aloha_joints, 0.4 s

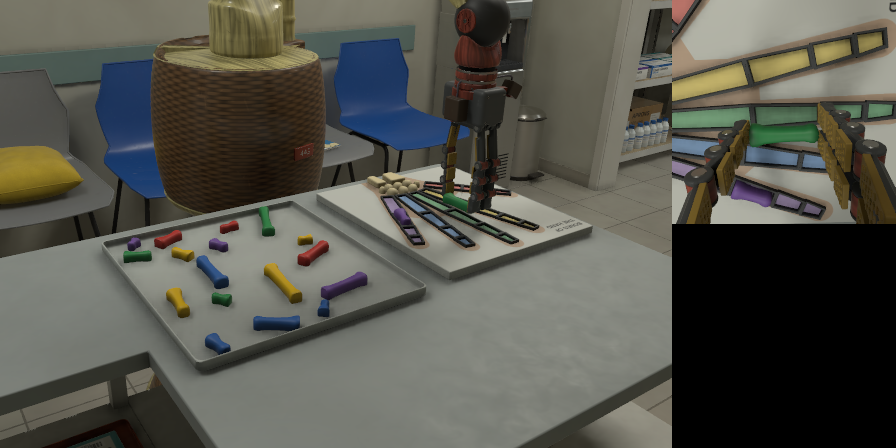R joints 9 31 31 81 0 37 98, 645 -100 884, 0 -1 -100, 96 -29 0, 61. Torso joints 278. Base. Camera 1137 -1062 1289, -57 72 -40, 78 63 2
[0.162, 0.541, 0.544, 1.407, -0.006, 0.642, 1.709, 0.47, 0.278, 0.000, 0.000, 0.000]

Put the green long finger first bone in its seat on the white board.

[0.148, 0.550, 0.544, 1.398, 0.005, 0.637, 1.715, 0.40, 0.278, 0.000, 0.000, 0.000]
